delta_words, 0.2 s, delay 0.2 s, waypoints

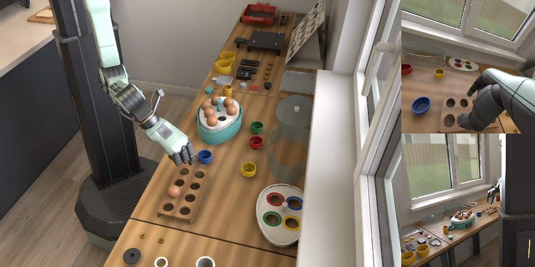R -72 828 902, 18 96 21, 75 1 -66, 33, tips 19 21 149, 19 92 150, 8 53 89, -13 49 79. Base. Camera 957, -1 63 78, 100 1 0

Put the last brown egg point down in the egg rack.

R left 32 down 36 near 73 tipaway 3 cw 11 tipright 3t500500500i500498500m500500500r500500500
